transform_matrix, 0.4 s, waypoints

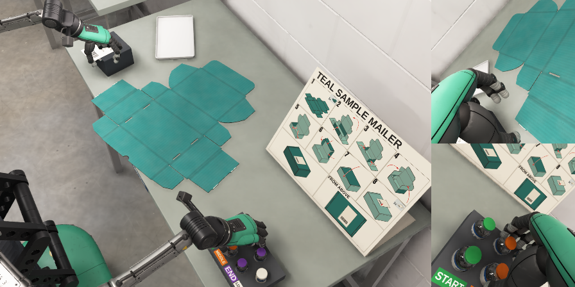R 539 -446 908, 4 -4 -100, 100 2 4, 70, tips 15 5 125, 21 90 126, 4 90 126, -12 85 121, -27 85 110. L 490 267 968, 0 1 -100, -98 18 0, 52, tips 15 -13 125, 24 -80 125, 6 -80 125, -10 -40 66, -22 -39 59. Base. Camera 244 -849 1947, 30 53 -79, 86 -51 -1
right matrix: -0.019 0.999 0.043 0.539 0.999 0.020 -0.035 -0.446 -0.036 0.042 -0.998 0.908; gripper: 0.070; thumb: 0.015 0.005 0.125; index: 0.021 0.090 0.126; middle: 0.004 0.090 0.126; ring: -0.012 0.085 0.121; little: -0.027 0.085 0.110
left matrix: -0.179 -0.984 0.003 0.490 -0.984 0.179 0.009 0.267 -0.010 -0.002 -1.000 0.968; gripper: 0.052; thumb: 0.015 -0.013 0.125; index: 0.024 -0.080 0.125; middle: 0.006 -0.080 0.125; ring: -0.010 -0.040 0.066; little: -0.022 -0.039 0.059
base: 0.000 0.000 0.000

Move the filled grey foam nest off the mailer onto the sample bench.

right matrix: -0.011 0.999 0.043 0.539 0.999 0.012 -0.037 -0.446 -0.037 0.042 -0.998 0.885; gripper: 0.055; thumb: 0.016 0.044 0.119; index: 0.019 0.067 0.124; middle: 0.005 0.075 0.124; ring: -0.012 0.086 0.121
left matrix: -0.179 -0.984 0.003 0.490 -0.984 0.179 0.009 0.267 -0.009 -0.001 -1.000 0.968; little: -0.021 -0.039 0.059
